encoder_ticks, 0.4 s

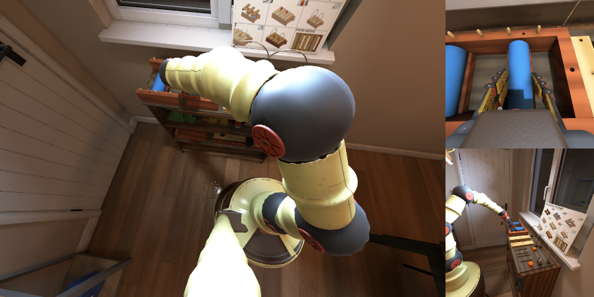R joints -48 -1 38 86 -46 39 82, 559 395 63, 62 0 -79, -3 -100 -1, 55. Torso joints 23. Base. Camera 29 200 628, 36 4 -93, 12 -99 0
1503,2032,2480,3029,1520,2497,2980,55,23,0,0,2048

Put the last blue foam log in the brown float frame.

1502,2037,2482,3027,1517,2500,2982,68,23,0,0,2048
